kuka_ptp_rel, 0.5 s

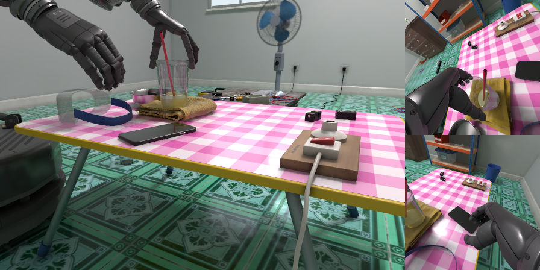R joints -7 38 6 132 6 -55 83, 447 -333 448, 33 34 -88, 71 -70 0, 36, tips 15 21 125, 21 73 126, 3 72 126, -12 73 121, -28 74 109. L joints 91 -5 -88 73 28 -69 68, 605 -165 465, 0 0 -100, -95 31 0, 89, tips 15 7 124, 20 -98 126, 4 -94 126, -12 -92 121, -28 -94 107. Torso joints 18. Camera 479 -911 492, 25 92 -28, 96 -27 -1

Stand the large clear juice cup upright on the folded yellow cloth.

R: GRIP(36.1)
L: GRIP(92.2)
L: SET_thumb({thumb_x 1.0, thumb_y 16.5, thumb_z -2.9})
L: SET_index({index_x 0.2, index_y -8.0, index_z -1.0})
L: SET_middle({middle_x -0.2, middle_y -12.1, middle_z 0.1})
L: SET_ring({ring_x 0.0, ring_y -2.7, ring_z 0.0})
L: SET_little({little_x 0.0, little_y -1.0, little_z 0.0})
